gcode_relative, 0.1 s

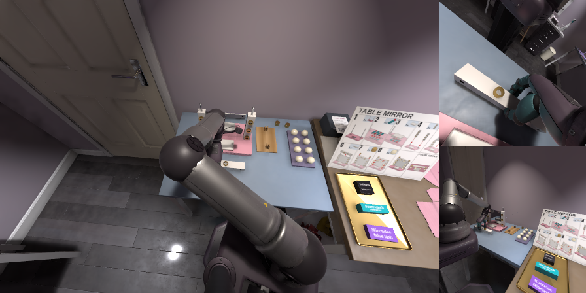R 323 315 37, 5 1 -100, -96 -28 -5, 30, tips 15 23 124, 23 68 125, 6 68 125, -10 40 63, -21 40 56. Base. Camera 6 182 745, 49 19 -85, 36 -93 0

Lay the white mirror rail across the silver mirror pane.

G91 G1 X-4.1 Y1.8 Z18.9 A0.8 B0.9 C-5.2 S15.1
